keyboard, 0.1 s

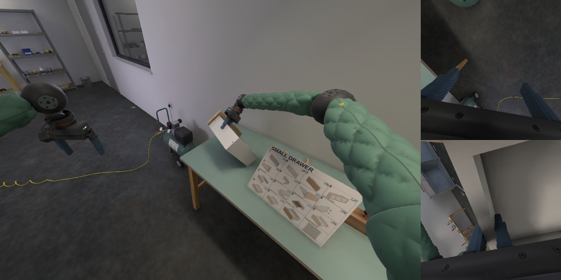R 85 525 774, -59 63 -50, 59 76 26, 15. L -468 381 404, 0 100 0, -100 0 0, 110. Base. Camera 803, 0 63 78, 100 0 0

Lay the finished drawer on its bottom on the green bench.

R> a16 f13 s6 i1 l4 x15 L> s1
